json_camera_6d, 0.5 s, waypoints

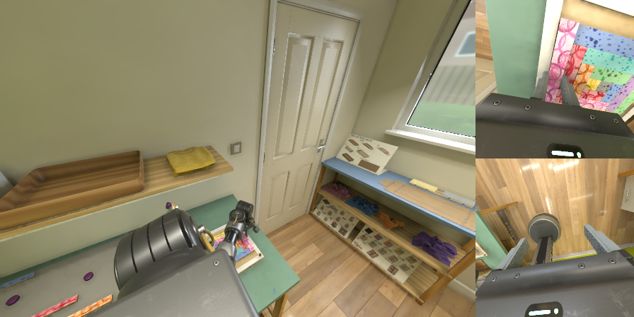R 492 413 65, 0 88 47, 49 41 -77, 110. L 35 439 897, 0 88 47, -86 24 -45, 25. Base. Head 61 28. Camera 849, 0 -88 -47
{"right": {"position": [0.492, 0.413, 0.065], "rotation": [0.874, -0.228, 0.429, 0.486, 0.410, -0.772], "gripper": 0.110}, "left": {"position": [0.035, 0.439, 0.897], "rotation": [0.504, 0.402, -0.764, -0.864, 0.237, -0.445], "gripper": 0.025}, "base": [0.000, 0.000, 0.000], "head": [1.063, 0.488]}

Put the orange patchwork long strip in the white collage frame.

{"right": {"position": [0.493, 0.413, 0.065], "rotation": [0.874, -0.229, 0.429, 0.486, 0.409, -0.772], "gripper": 0.110}, "left": {"position": [0.035, 0.438, 0.897], "rotation": [0.499, 0.410, -0.763, -0.866, 0.239, -0.439], "gripper": 0.040}, "base": [0.000, 0.000, -0.001], "head": [1.061, 0.490]}
